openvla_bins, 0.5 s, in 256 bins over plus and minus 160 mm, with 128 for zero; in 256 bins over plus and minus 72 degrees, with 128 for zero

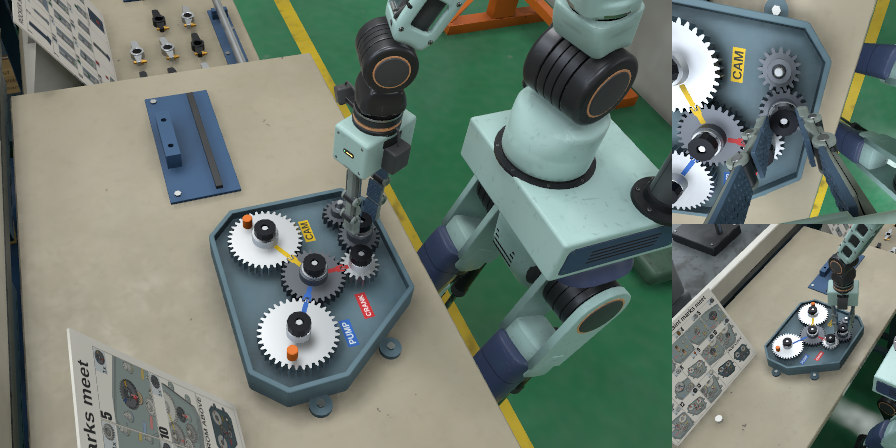R 39 -16 980, -7 65 76, 71 -50 49, 31. Base. Camera 828, 7 -65 -75

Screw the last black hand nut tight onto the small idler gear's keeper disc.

128 128 128 128 128 128 85 128 128 128
